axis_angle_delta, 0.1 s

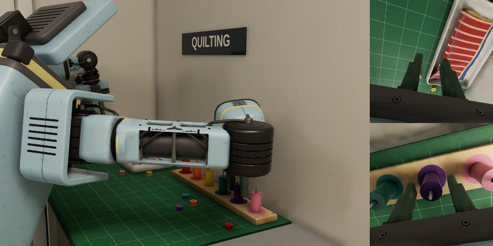R 479 -468 53, 10 -8 -99, -60 -80 0, 48. L 672 149 196, 15 -9 -98, 83 -54 17, 28. Base. Camera -527 -767 418, 90 41 -17, 42 -91 0

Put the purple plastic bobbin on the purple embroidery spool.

right position: -0.4 0.3 0.5
base: 0.0 0.0 0.0
